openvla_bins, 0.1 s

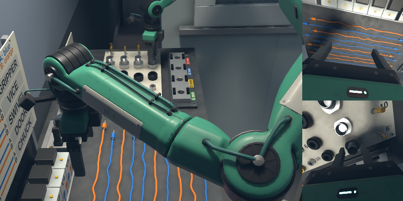R 6 -180 1527, 2 81 59, 26 -57 78, 43. L -143 107 812, 3 81 59, 1 -59 81, 110. Base. Camera 1676, -2 -81 -59

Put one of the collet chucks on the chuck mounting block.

128 131 130 128 128 128 101 128 128 128 128 128 128 255 128 128 128
